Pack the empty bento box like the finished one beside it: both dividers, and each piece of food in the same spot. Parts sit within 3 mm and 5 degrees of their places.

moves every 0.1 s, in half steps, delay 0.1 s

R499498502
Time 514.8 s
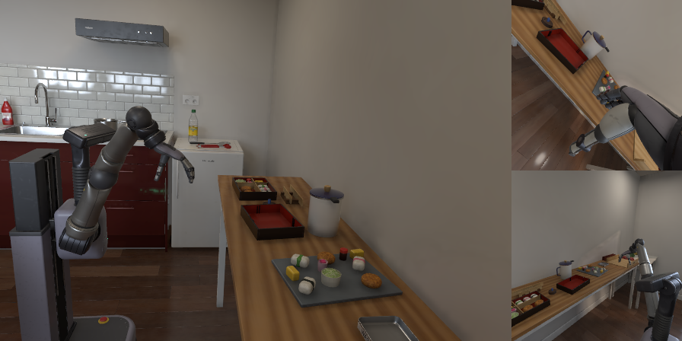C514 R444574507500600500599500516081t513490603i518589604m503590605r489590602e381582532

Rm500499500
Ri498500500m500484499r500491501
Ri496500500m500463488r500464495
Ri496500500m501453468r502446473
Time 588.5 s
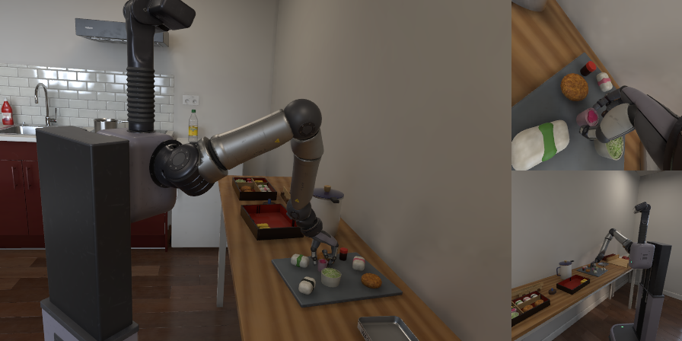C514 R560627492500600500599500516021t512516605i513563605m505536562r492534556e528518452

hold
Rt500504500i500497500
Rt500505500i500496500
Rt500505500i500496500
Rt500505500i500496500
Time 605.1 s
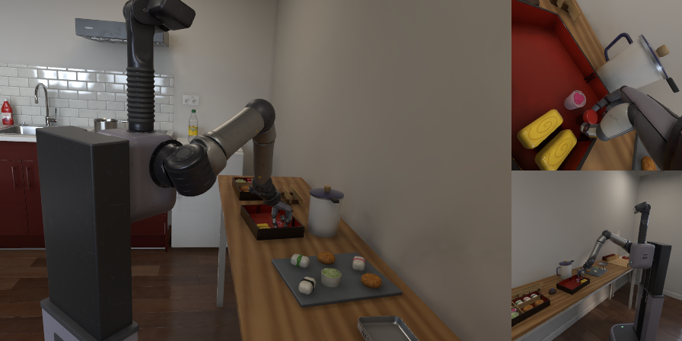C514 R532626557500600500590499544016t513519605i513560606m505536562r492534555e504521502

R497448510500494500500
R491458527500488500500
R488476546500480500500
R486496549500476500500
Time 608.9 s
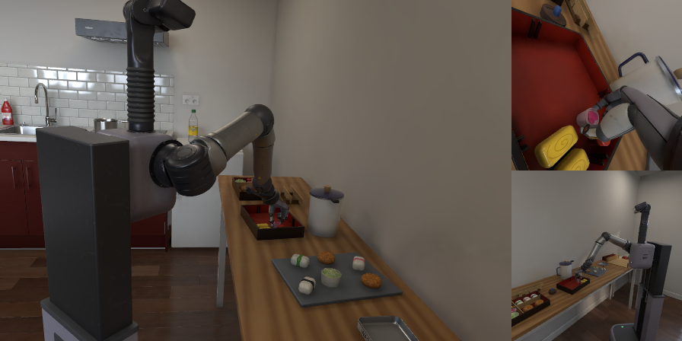C514 R529628566500600500581500559019t512516605i513560606m505536560r492534553e504526505

Rt500500499m500500501r500500501
Rt500501500m500500502r500500502
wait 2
R498496499
R498492499
R498482499m500501501
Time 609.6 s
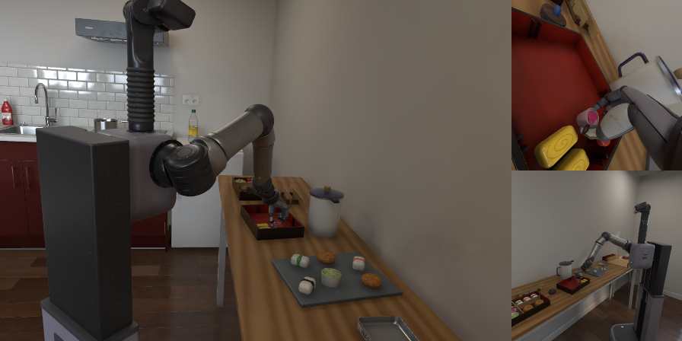C514 R529628566500600500581500559019t512517605i513561606m505536562r492534555e504525505

R498468499
R501450503500502500500
R504440505500504500500
R504452505
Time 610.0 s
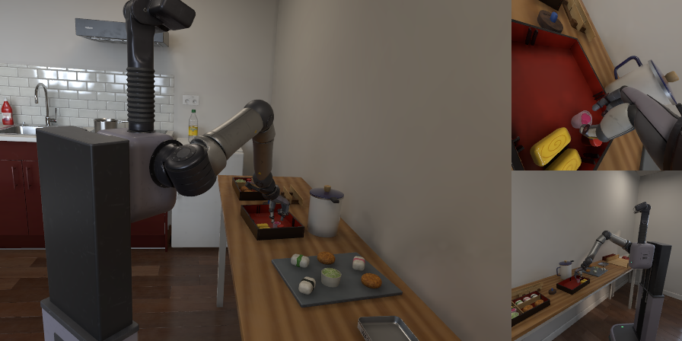C514 R530621566500600500581500558019t512517605i513561606m505537562r492534555e503521503

hold
hold
hold
hold
Rt500497500i500504500m500500503
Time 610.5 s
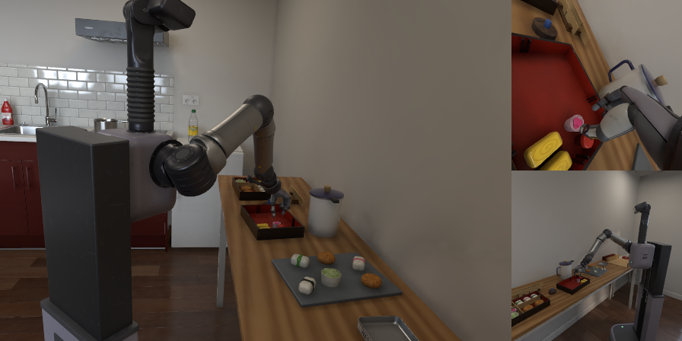C514 R530618566500600500582500557019t512517605i513561606m505537562r492534555e503519502

Rt500489501i501513501m499504519
Rt500479500i503521500m499523537
Rt500476498i504520499m500544537
Rt500482497i505514498m502545523
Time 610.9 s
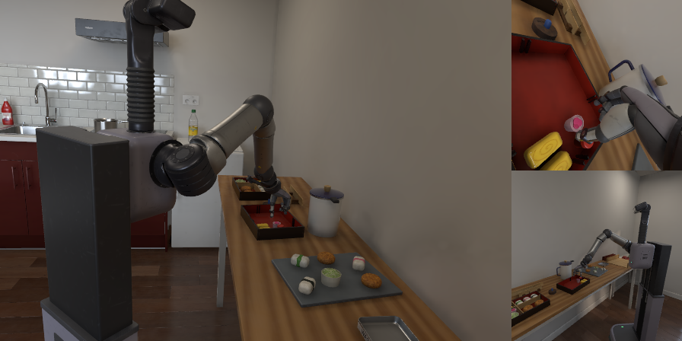C514 R530618566500600500582500557057t512499605i516582606m505556599r492534555e503519502

Ri503508498m501532507
Ri503503499m501516500
hold
hold
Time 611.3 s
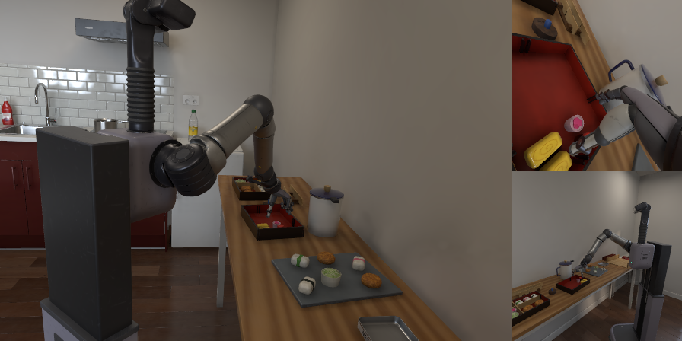C514 R530618566500600500582500557081t512490603i520589604m506589605r492534555e503519502

hold
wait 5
R506492506500508500500t500504501i500498501m500498500
R515488513500516500500t500516502i500487501m500489500
R528488523500522500500t500517501i500486501m500487500
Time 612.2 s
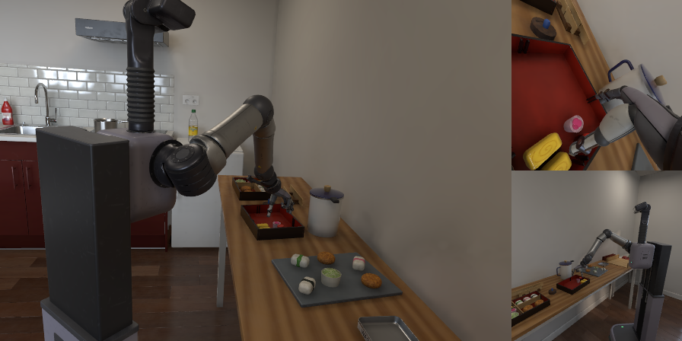C514 R532617567500600500584500554079t512494604i520585606m506586605r492534555e503520502

R538492531498522499500t500514501i500489500m500488500
R539498529498522499500t500511500i500491499m500488500
R532502525500520500500t500514500i500489500m500488500
R519502515501514498500t500515500i500488500m500488500
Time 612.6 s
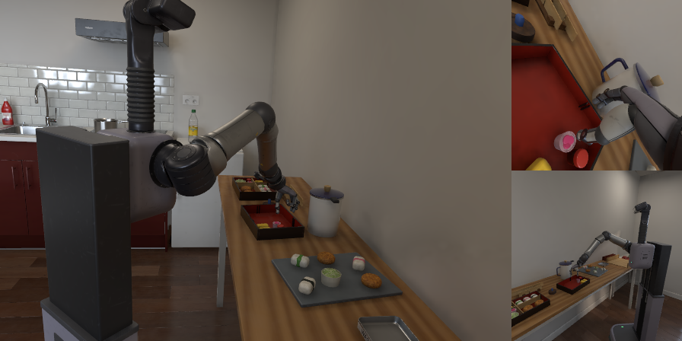C514 R538617572499600500590501543045t512512605i520569605m506570605r492534555e505525504

R508500507501508498500t500512500i500488500m500488500
Rt500510500i500488500m500488500
Rt500504500i500494500m500489500
R498498499t500503500i500494500m500495500
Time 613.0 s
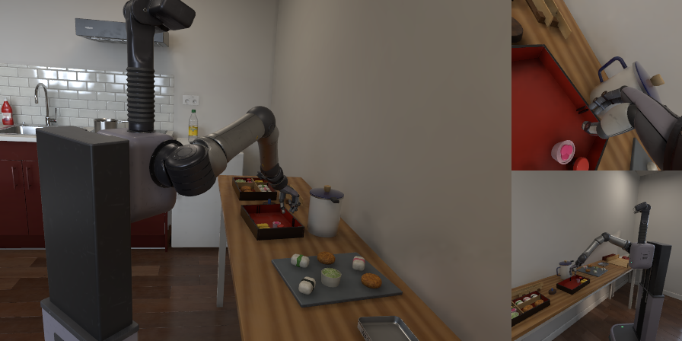C514 R539617573500600500592500540018t512525605i520555606m506555605r492534555e505527505

Rt501502499i500498499m500499499
Rt501504499i500497500m500500499r500500499
Rm500498500r500500499 B503503499
B508509497
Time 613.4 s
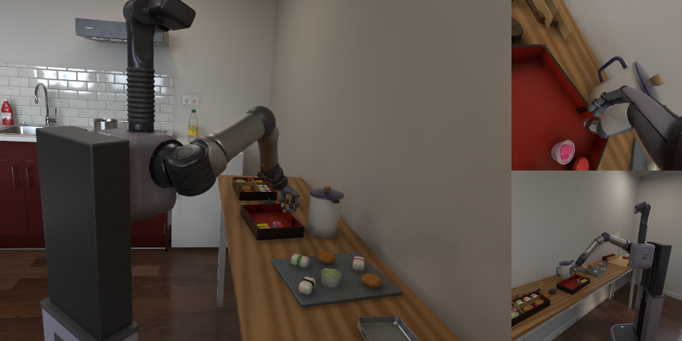C514 R539617573500600500592500540012t513528604i520552605m506553605r492534555e505527505

Rr500500499 B514515494
Rt500498501r500500501 B520521492
B525527491
B530532489
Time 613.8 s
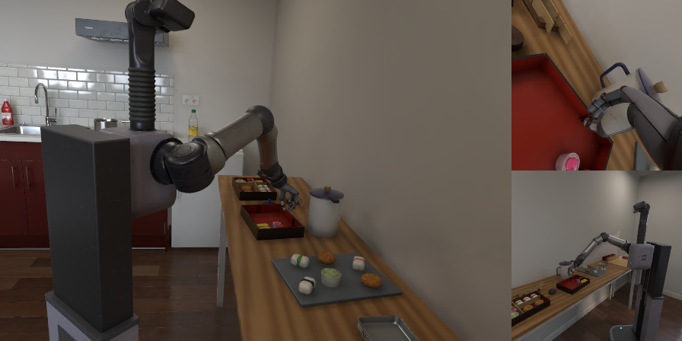C514 R539617580500600500592500538011t513528604i520552606m506552605r492534555e504527511

B535537487
B539541485
B542545483
B545548482
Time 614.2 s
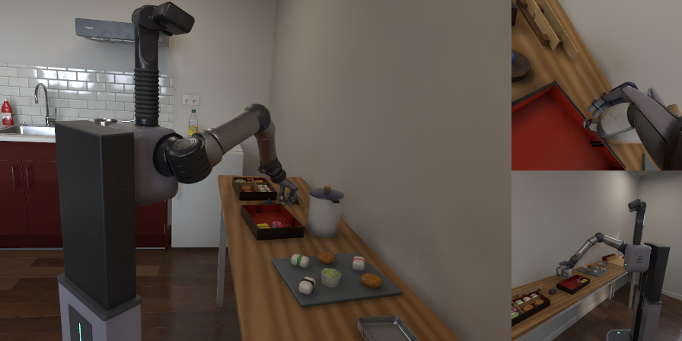C514 R540617599500600500594500534012t513527605i520552606m506552605r492534555e502527533

B548550481
B550552481
B551554481
B552555480
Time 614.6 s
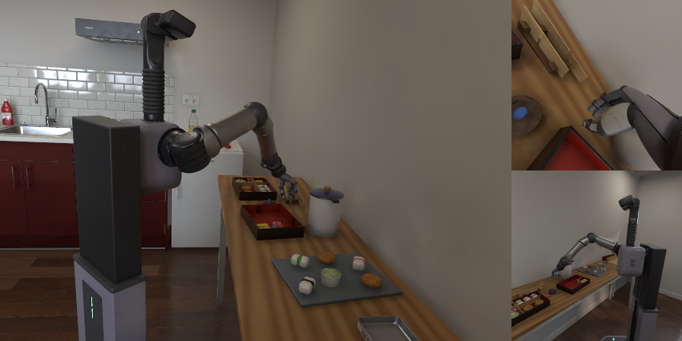C514 R543617622500600500596500529012t513527605i520552606m506552605r492534555e501527558

B552554480
B551553480
B550552481
B548550482
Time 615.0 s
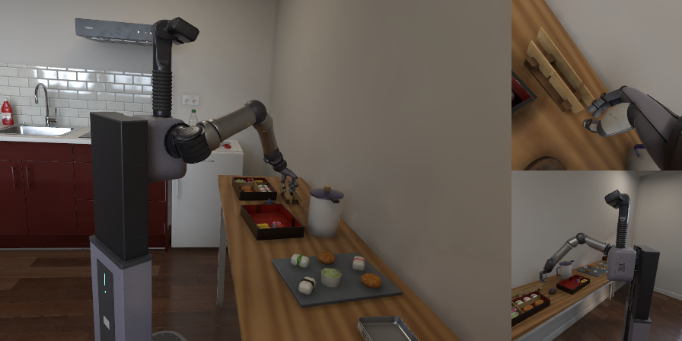C514 R546617645500600500597500523012t513527605i520552606m506552605r492534555e501527584

B545547483
B541544484
B538540485
B534536487
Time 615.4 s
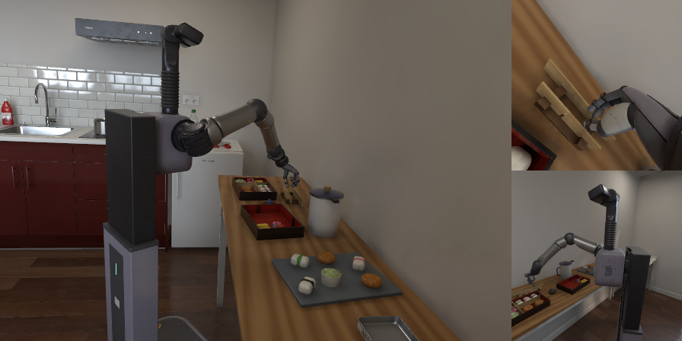C514 R550617664500600500598500519012t513527605i520552606m506552605r492534555e502527605

B529531489
B523525491
B518519492
B513514494
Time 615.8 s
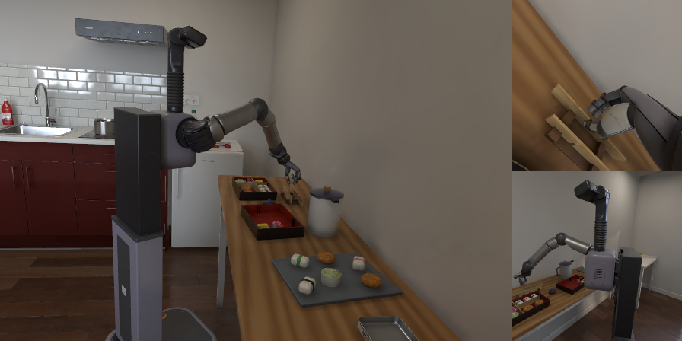C514 R553617676500600500599500516012t513527605i520552606m506552605r492534555e503527618

B508508497
hold
hold
hold
